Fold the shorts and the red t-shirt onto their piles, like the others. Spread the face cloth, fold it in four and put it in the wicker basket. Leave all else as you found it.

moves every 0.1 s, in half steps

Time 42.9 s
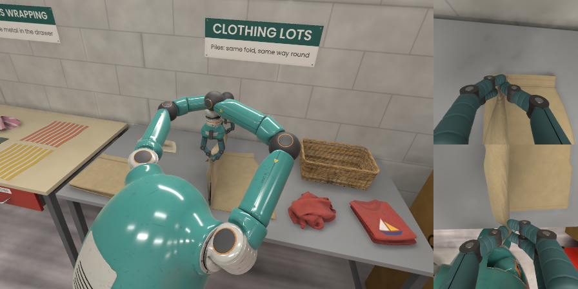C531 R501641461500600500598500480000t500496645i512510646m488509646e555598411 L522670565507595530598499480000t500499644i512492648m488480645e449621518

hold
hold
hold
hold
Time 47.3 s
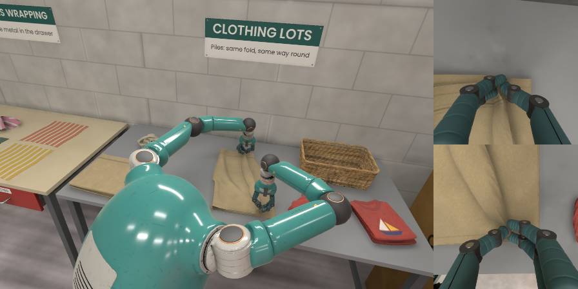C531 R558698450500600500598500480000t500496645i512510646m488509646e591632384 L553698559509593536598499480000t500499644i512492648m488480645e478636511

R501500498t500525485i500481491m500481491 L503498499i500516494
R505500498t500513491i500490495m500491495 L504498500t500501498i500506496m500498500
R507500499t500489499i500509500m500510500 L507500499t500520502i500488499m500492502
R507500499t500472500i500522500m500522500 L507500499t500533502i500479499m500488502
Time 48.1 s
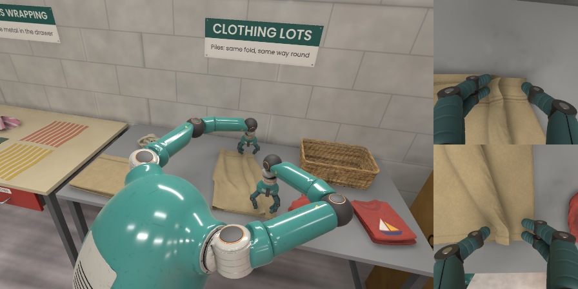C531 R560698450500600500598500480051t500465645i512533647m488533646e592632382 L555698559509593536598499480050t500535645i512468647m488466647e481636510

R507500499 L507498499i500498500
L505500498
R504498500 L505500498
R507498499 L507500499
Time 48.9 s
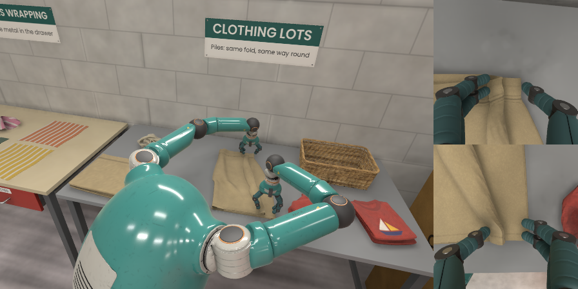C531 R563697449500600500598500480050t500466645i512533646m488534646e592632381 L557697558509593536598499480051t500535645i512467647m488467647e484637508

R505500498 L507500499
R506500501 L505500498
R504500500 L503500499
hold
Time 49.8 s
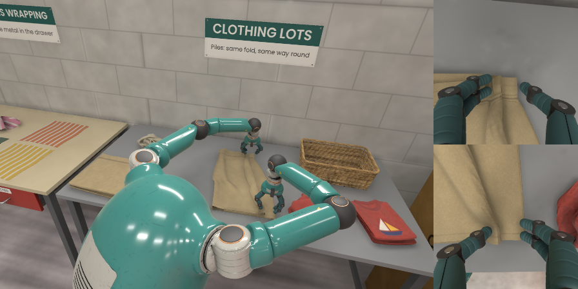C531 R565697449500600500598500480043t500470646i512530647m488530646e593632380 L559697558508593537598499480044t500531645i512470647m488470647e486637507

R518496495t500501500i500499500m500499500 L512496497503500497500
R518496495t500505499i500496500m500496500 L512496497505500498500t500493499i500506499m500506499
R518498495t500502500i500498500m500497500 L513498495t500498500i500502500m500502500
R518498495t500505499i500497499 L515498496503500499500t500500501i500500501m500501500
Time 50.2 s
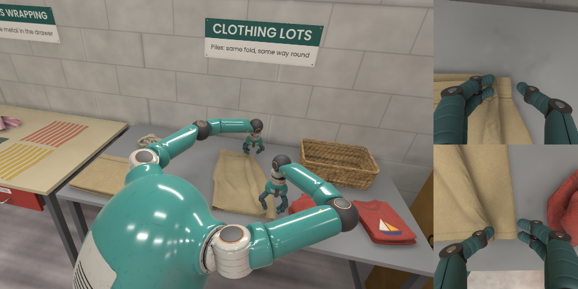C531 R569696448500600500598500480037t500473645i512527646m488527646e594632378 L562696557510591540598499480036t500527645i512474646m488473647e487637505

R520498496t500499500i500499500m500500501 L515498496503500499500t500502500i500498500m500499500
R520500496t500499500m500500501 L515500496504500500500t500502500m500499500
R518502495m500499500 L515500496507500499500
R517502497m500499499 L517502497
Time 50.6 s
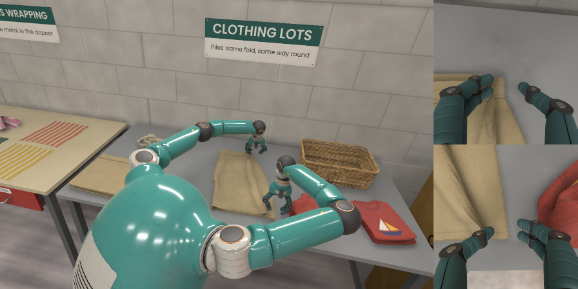C531 R573696447500600500598500480037t500473645i512526646m488527647e594632375 L565696556510590543598499480040t500529645i512472646m488472647e490637503

R517502497 L518504495505500498500
R520504496 L518506495505500498500
R520504496 L515504496507500499500
R515504496 L514504498
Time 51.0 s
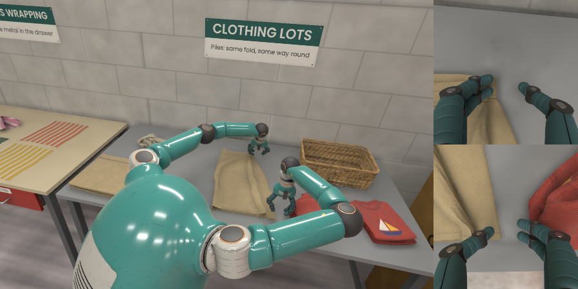C531 R577697446500600500598500480036t500473645i512526646m488526646e595633374 L569697555511588547598499480040t500529645i512472646m488472647e493639501

R512504497 L512504497504500500500
R510504498 L511506496
R507504499 L507504499503500499500
hold
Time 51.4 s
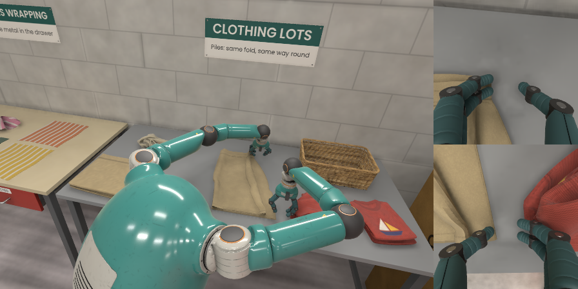C531 R579698445500600500598500480036t500473645i512526646m488526646e595633373 L571698555511587549598499480040t500529645i512472646m488472647e496640498

hold
hold
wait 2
R501480503498506499500t500491500i500509500m500509500 L499480493497496497500t500505500i500495500m500495500
R503460508498512499500t500482500i500518500m500518500 L497460483494488495500
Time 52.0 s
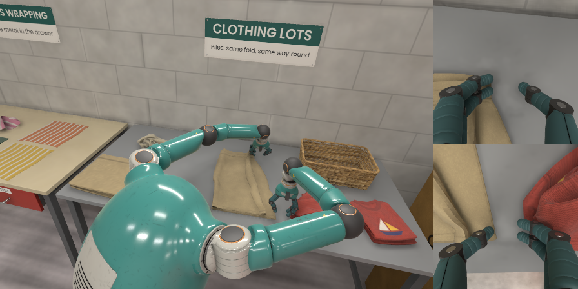C531 R579696445500600500598500478039t500471645i512527646m488527646e595632373 L571697554512587548598498481041t500530645i512472646m488472647e495639499

R502452514500518500500t500475500i500525500m500525500 L494450475490480493500
R501456518500522500500t500479500i500522500m500522500 L490456469489476491500
R499470522500524500500m500514500 L485470467487474490500
R496484523500524500500 L475486469488472492500
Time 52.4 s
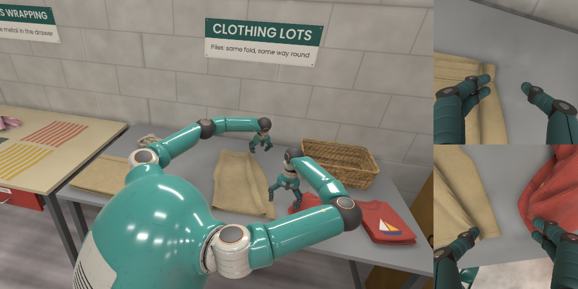C531 R579687449500600500593500463088t500447645i512552647m488552647e593629376 L569687548510590543599490498049t500534645i512468646m488467647e491632501

R494492523500524500500e492490523 L468494468487472494500
R489494524501524498500e491490524 L462494467487472494500
R486496526501524498500e490494526 L454494470488472492500
R483496527500524500500 L452496471488472492500
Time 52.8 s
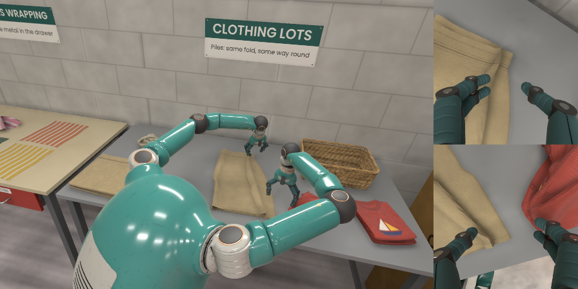C531 R577686455500600500585500447092t500445645i512554647m488554647e591627381 L560686541506593537597486520049t500534645i512468646m488467647e483629507

R480494528500524500500 L447496471487470494500
R479498528500524500500 L443498470487470494500
R476498529500522500500 L443496470488472492500
R476498529500522500500 L441498471487472494500
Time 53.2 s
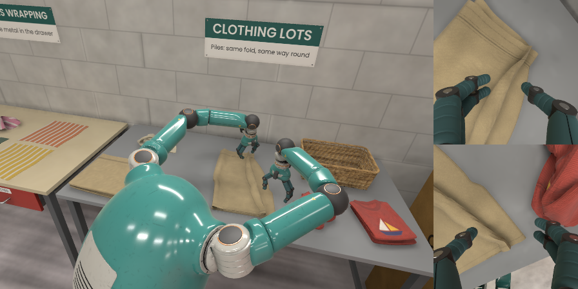C531 R572685461500600500574500433092t500445645i512554647m488554647e588627388 L548685534504596529589483542049t500534645i512468646m488467647e471626513

R475498530500524500500 L443498472487472494500
R477498531500524500500 L445500471487472494500
R477498531500524500500 L446500469487472494500
R477500531501524498500 L449500468487472494500
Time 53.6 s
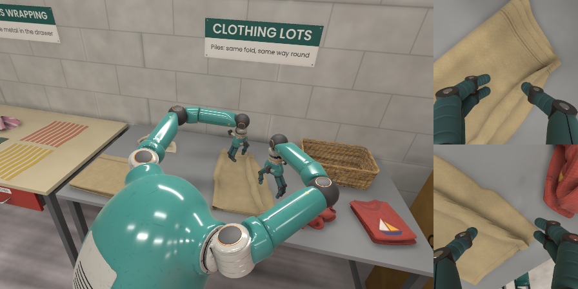C531 R567685468500600499560500420092t500445645i512554647m488554647e585626395 L536685527503598521577484562049t500534645i512468646m488467647e459625517

R476500533501524498500 L454498466489472495500e457488507
R476500538502524501500 L458500463488470497500
R474502543502524501500 L459502459488470497500
R469504548500524500500 L458506457489470499500
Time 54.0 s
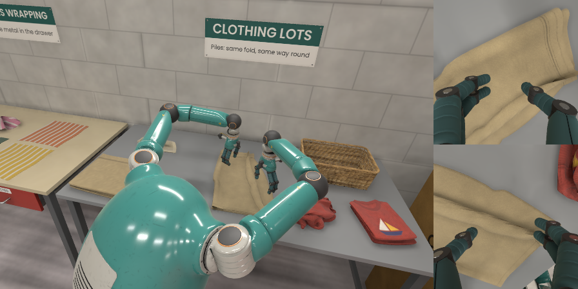C531 R561685476500600500544500410092t500445645i512554647m488554647e579627403 L526685519503599514561487578049t500534645i512468646m488467647e450623519

R469508549500526500500 L457508454491470500500
R469510549501526498500 L457508454489470499500
R469512548501526498500 L461510456489470499500
R471514544500526500500 L465514460489470499500
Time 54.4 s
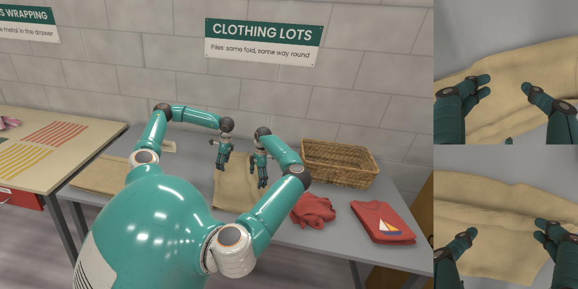C531 R554687487500600500526500403092t500445645i512554647m488554647e570629414 L517687509501600507541493591049t500534645i512468646m488467647e443623520

R479518537500524500500 L472518470489470499500
R484520526501524498500 L481520478491472500500
R492524514503518499500 L490526489493480501500
R498528505502510501500 L496532494496490500500e499508502
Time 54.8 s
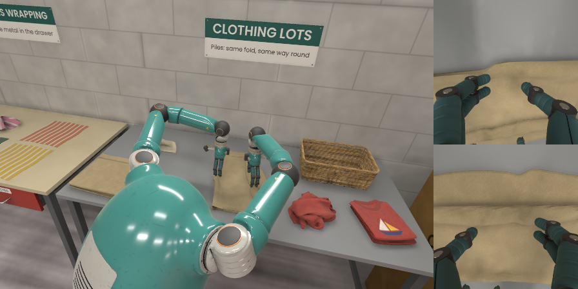C531 R551691493500600500509500400092t500445645i512554647m488554647e564632419 L512691503500600501522499598049t500534645i512468646m488467647e439625520

R500528500 L500536500497496501500e504506502
R500524500 L500532500
R500516500 L500520500500500500500
L500508500
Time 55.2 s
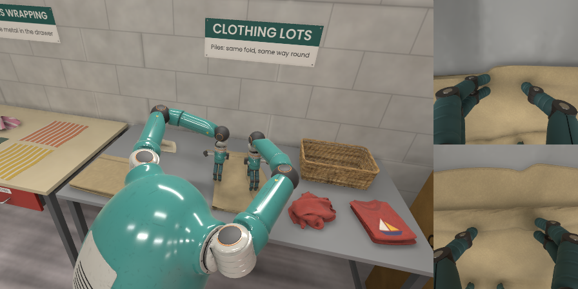C531 R551696493500600500507500400092t500445645i512554647m488554647e564634419 L512698503500600500520500598049t500534645i512468646m488467647e440626520

hold
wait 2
L500502500
hold
L500504500
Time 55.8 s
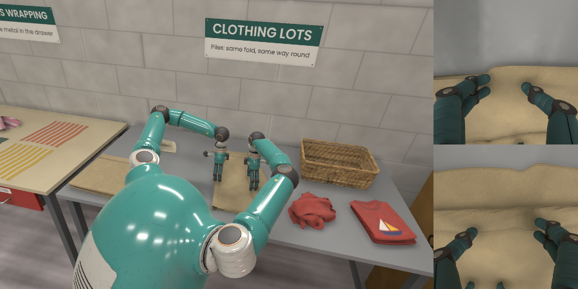C531 R551696493500600500507500400092t500445645i512554647m488554647e564634419 L512698503500600500520500598049t500534645i512468646m488467647e440627520

L500504500
L500504500
L500504500
hold
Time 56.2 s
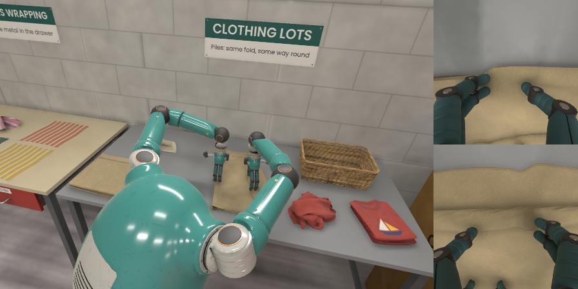C531 R551696493500600500507500400092t500445645i512554647m488554647e564634419 L512699503500600500520500598049t500534645i512467646m488467647e440627520

L500502500
L500504500
Li500499501
hold
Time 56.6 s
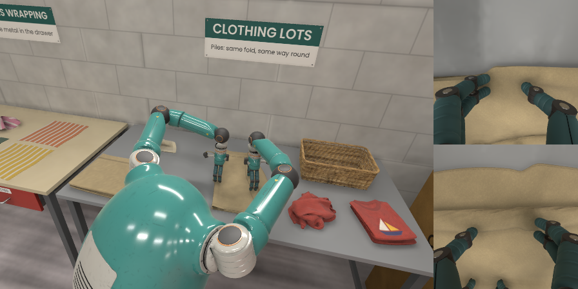C531 R551696493500600500507500400092t500445645i512554647m488554647e564634419 L512700503500600500520500598050t500534645i512466647m488467647e440627521

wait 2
Li500501500
L500502500
L500504500
hold
Li500501499
L500502500
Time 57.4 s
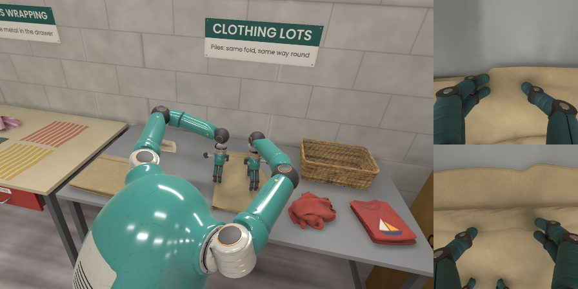C531 R551696493500600500507500400092t500445645i512554647m488554647e564634419 L512700503500600500520500598050t500534645i512466647m488467647e441627521

L500504500i500501499
Li500501500
hold
hold
R500502500 L499502502
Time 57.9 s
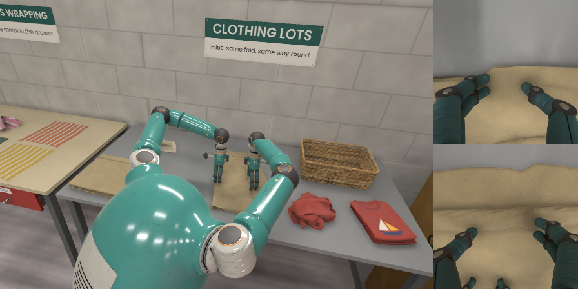C531 R551696493500600500507500400092t500445645i512554647m488554647e564634419 L512700503500600500520500598050t500534645i512467646m488467647e441628521

R500504500
R500506500 L500504500m500499500
R500508500
R500508500
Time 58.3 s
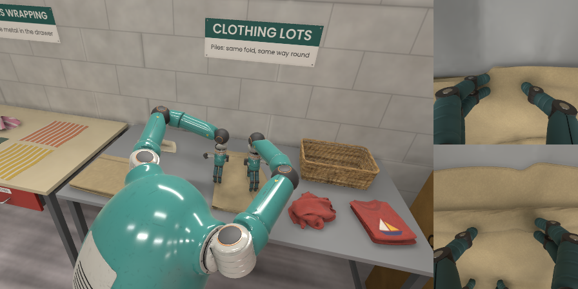C531 R551698493500600500507500400092t500445645i512554647m488554647e564635419 L512701503500600500520500598050t500534645i512467646m488467647e441628521

R500506500
R500506500
R500508500 L500504500
R500508500
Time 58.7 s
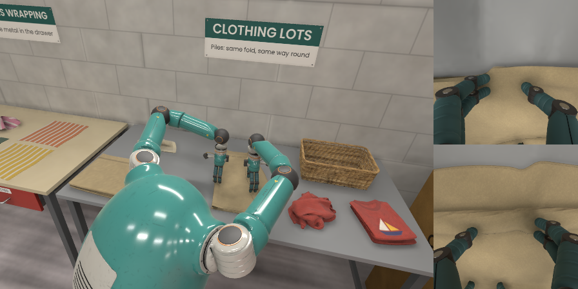C531 R551699493500600500507500400092t500445645i512554647m488554647e564635419 L512701503500600500520500598050t500534645i512467646m488467646e441628521

R500506500
R500506500
Lm500498500
R500500500
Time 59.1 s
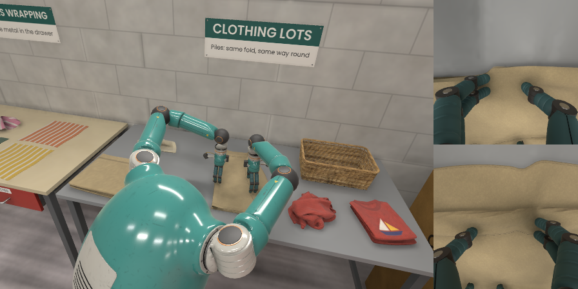C531 R551700493500600500507500400092t500445645i512554647m488554647e564636419 L512701503500600500520500598050t500534645i512467646m488467646e441628521

Lt500501501
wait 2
Li500501501
hold
Lt500501500
R506502501 Li500501500m500498501
R519502502
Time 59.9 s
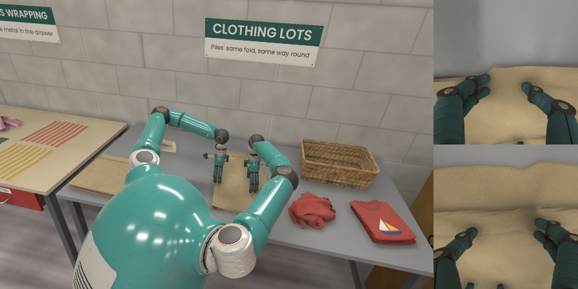C531 R551699493500600500507500400092t500445645i512554647m488554647e564636419 L512701503500600500520500598050t500534646i512467647m488467646e441628521

R528502502
R530502501 Lm500499501
R528502502
R530502503t500499501
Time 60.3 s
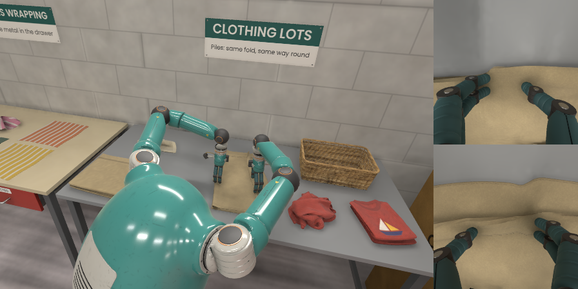C531 R557699493500600500507500400092t500445645i512554647m488554647e565637419 L512701503500600500520500598050t500534646i512467647m488467647e441628521

R530502503 L499506502
R528502502 Lt500501499m500498500
R527502504 L499504502i500500499
R529502504
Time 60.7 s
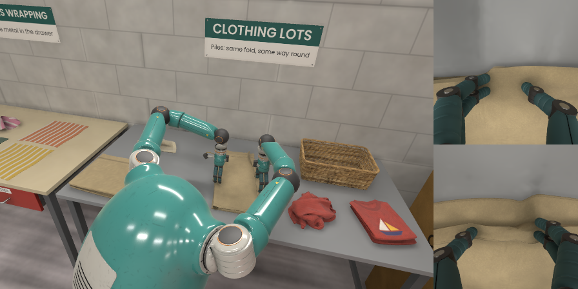C531 R563699493500600500507500400093t500444646i512554647m488554647e565637419 L512701503500600500520500598050t500534645i512467647m488467647e441628521

R521502503t500500499
hold
hold
Lt500500501
hold
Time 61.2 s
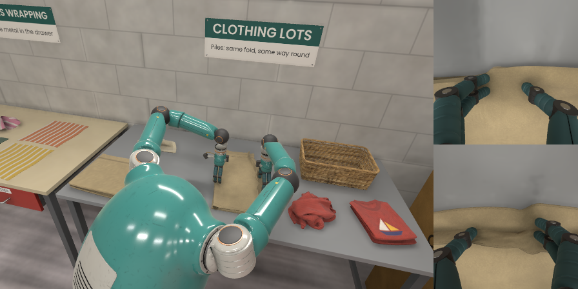C531 R566700494500600500507500400093t500444645i512554647m488554647e565638419 L512701503500600500520500598050t500534645i512467646m488467647e441628521

hold
Li500501501
R502500501t500506500i500494500m500494500
R509498500t500512500i500488500m500488500
R516494499500502500500t500512500i500488500m500488500 Lm500499500
R521486498500504500500i500488500m500488500
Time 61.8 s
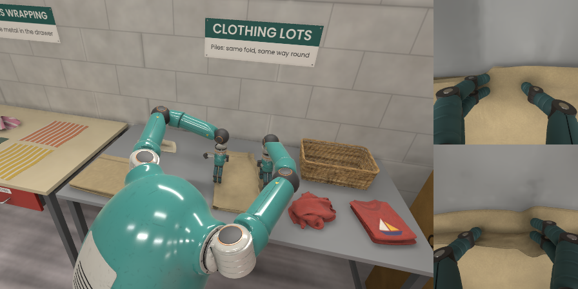C531 R567699493500600500507500400075t500453645i512545647m488545647e565637419 L512701503500600500520500598050t500534646i512467647m488467647e441628521

R521478498498508499500t500505500i500488500m500488500 Lt500501500
R516472499498512499500t500504500i500495500m500495500
R510468498500514500500t500505500i500495500m500495500
R506470496500518500500i500497500m500497500 Li500501500
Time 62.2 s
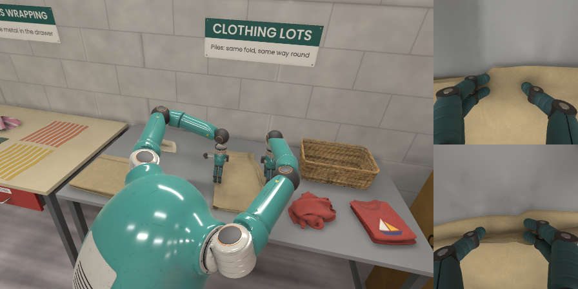C531 R571693493500600500499500400060t500459645i512536647m488536647e565635419 L512701503500600500520500598050t500534645i512467647m488467646e441628521

R502474496500522500500t500505500
R498478495500520500500t500505500
R498484495500516500500t500502500i500498500m500498500
R498488495500514500500t500511498i500490498m500490498
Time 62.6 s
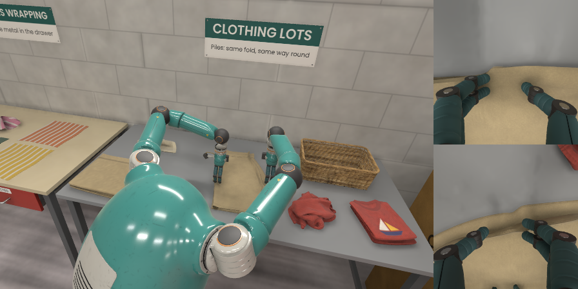C531 R571688492500600500484500401053t500464645i512534647m488534647e566632417 L512701503500600500520500598050t500534645i512467647m488467646e441628521

R500492496500510500500t500501500i500499500m500499500 Lm500500501
Rt500501500 Li500501499
Rt500497501
hold
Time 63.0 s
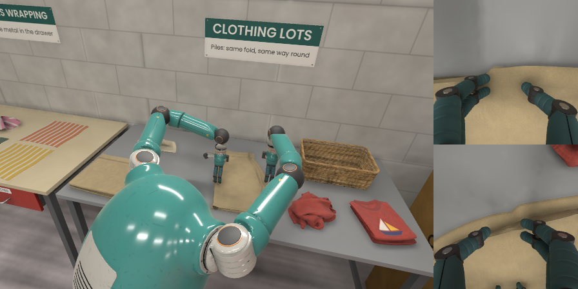C531 R571687491500600500480500402049t500466645i512532647m488532647e567631417 L512701503500600500520500598050t500534645i512467646m488467647e441628521

Li500501500
R496500500
R488502503
R478504505
R468508507 Lm500499500
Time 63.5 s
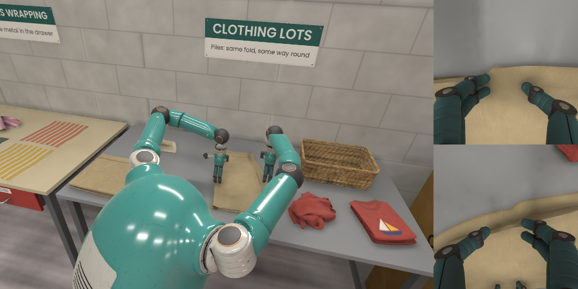C531 R568688492500600500480500402049t500466645i512532647m488532647e566631417 L512701503500600500520500598050t500534645i512467646m488467647e441628521

R465512508
R468516507
R473520505
R477526503
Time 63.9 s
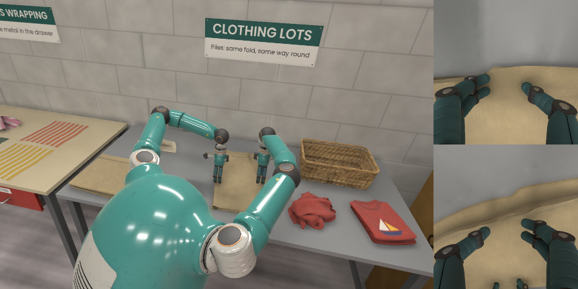C531 R561691493500600500480500402049t500466645i512532647m488532647e565632419 L512701503500600500520500598050t500534645i512467646m488467647e441628521

R481532502 Li500501501
R488534501
R497532501
R517524497
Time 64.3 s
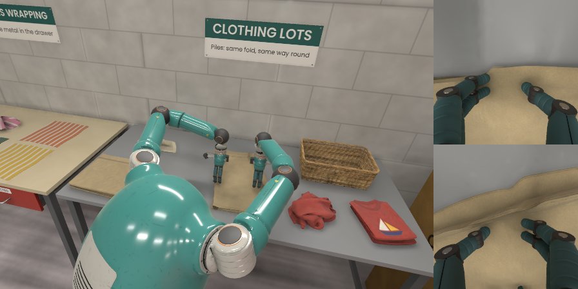C531 R558698493500600500480500402049t500466645i512532647m488532647e564636419 L512701503500600500520500598050t500534645i512467647m488467647e441628521

R533516495
R538508493 Li500501500
R538502493
R536502494
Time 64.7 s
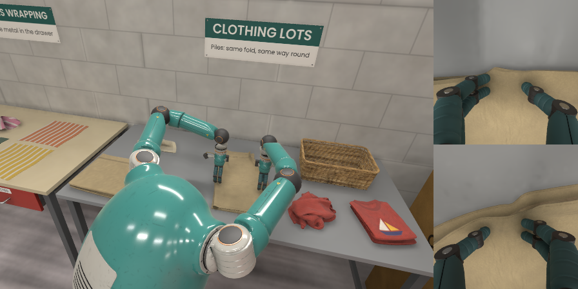C531 R565700492500600500480500402049t500466645i512533647m488532647e566637418 L512701503500600500520500598050t500534645i512467647m488467647e441628521

R531502494i500501500m500501500
R526502496
R517502497t500499500 Li500501500
Li500501499
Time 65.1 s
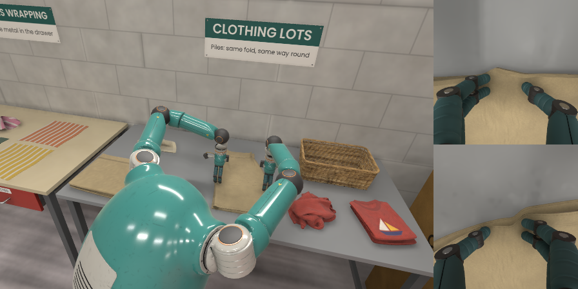C531 R570700491500600500480500402050t500466645i512533647m488533647e568637417 L512701503500600500520500598050t500535645i512467647m488467647e441628521

hold
Li500500499
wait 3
R502502501 L498506499m500499500
R502504501 Li500500501
R500506500
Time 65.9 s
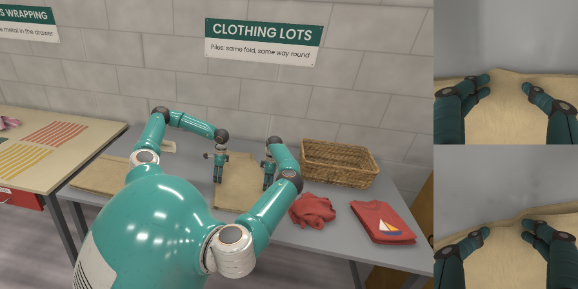C531 R571700491500600500480500402050t500466645i512533647m488533647e568638417 L512701503500600500520500598050t500535645i512467646m488467646e441628521

Lm500499500
Lt500499500
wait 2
Rt500505500i500495500m500495500 Lt500495500i500505500m500504500
R499506502
Lt500495500
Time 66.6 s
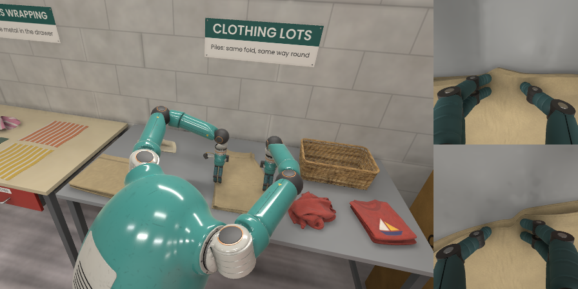C531 R570700491500600500480500402045t500469645i512530647m488531646e567638417 L512701503500600500520500598045t500532646i512470647m488470646e441628521

R502506501t500505500i500495500m500495500 Lt500495500i500505500m500504501
Rt500505500i500495500m500495500 Lt500495500i500505500m500504501
Rt500505500i500495500 L499506502t500495500i500505500m500504501
Rt500505500i500495500m500495500 Lt500495500i500505500m500505500
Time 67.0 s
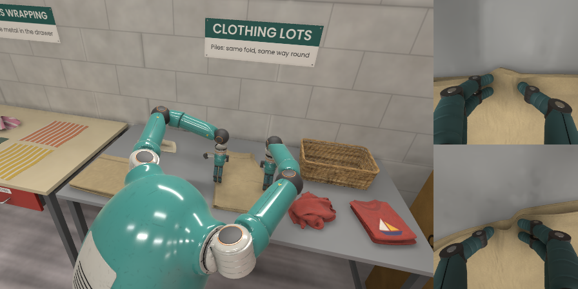C531 R570700491500600500480500402037t500473646i512526646m488527646e567638417 L512701503500600500520500598037t500527646i512473647m488473647e441628521

Rt500505500i500495500 Lt500494500i500505500m500505500
Rt500505500i500495500m500496500 Lt500494500i500505500m500505500
Rt500505500i500495500m500496500 Lt500494500i500505500m500505500
Rt500506500i500495500m500496500 L499504502t500494500i500505500m500505500
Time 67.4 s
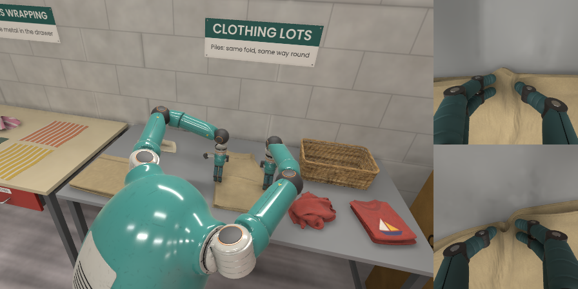C531 R570700491500600500480500402028t500477646i512522647m488524646e568638417 L512701503500600500520500598028t500522646i512477647m488477647e441628521

Rt500506500i500495500m500496500 Lt500494499i500505500m500505500
Rt500506499i500495500m500496500 L499506502t500493499i500506500m500505500
Rt500506499i500495500m500496500 Lt500493499i500506500m500505500
Rt500506499i500495500m500496500 Li500506500m500505500
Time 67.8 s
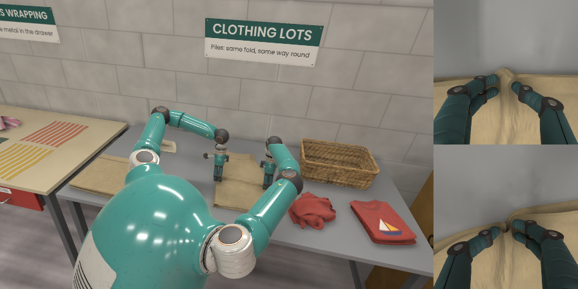C531 R570700491500600500480500402019t500483645i512518647m488520646e568638417 L512701503500600500520500598019t500517646i512480647m488481647e441628521

Rt500505500i500495500m500496500 Lt500494500i500506500m500505500
Rt500505500i500495500m500496500 Lt500494500i500507499m500505500
Rt500505500i500495500m500496500 Lt500494500i500504499m500505500
R502506501t500506500i500494500m500495500 Lt500499499i500502499m500506500
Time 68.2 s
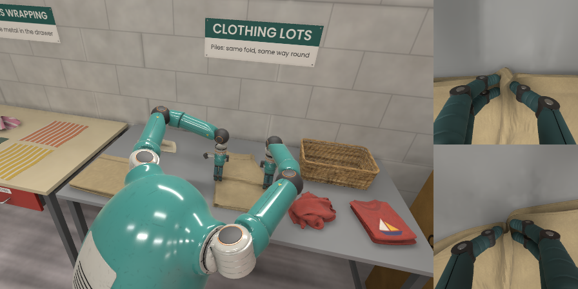C531 R570700491500600500480500402012t500486646i512514647m488517647e568638417 L512701503500600500520500598014t500515647i512482647m488485647e441628521

Rt500506500i500494500 L497506501m500506500
R502506501t500506499i500494499m500495500 Lm500507499
Rt500502499i500493499m500495500 Lm500507499
R502506501i500493499m500494500 Lm500507499
Rm500493499 Lt500492497i500506498m500506497
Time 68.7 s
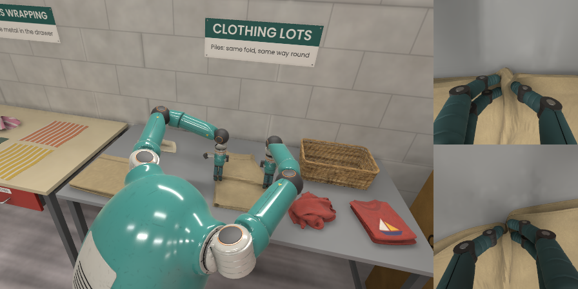C531 R570700491500600500480500402007t500487646i512510648m488514648e568638417 L512701503500600500520500598013t500516646i512483647m488489648e441628521

Ri500499499m500493499 Lt500482492i500513495m500513494
Rm500493499 Lt500473486i500520492m500520490
Rt500504499i500497499m500497499 Lt500475486i500518492m500519490
Rt500514494i500488496m500489495 Lm500519491
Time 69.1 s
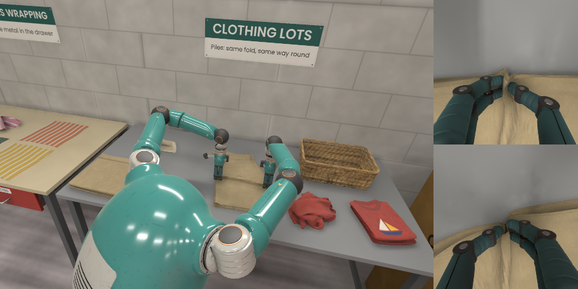C531 R570700491500600500480500402007t500487646i512510647m488512648e567638417 L512701503500600500520500598002t500510644i512490644m488492646e441628521

Rt500523488i500481492m500482491 L499506502t500478488
Rt500527484i500478489m500478489
L498506499
Rt500524486
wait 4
L497508501
hold
R502508501 L497506501
hold
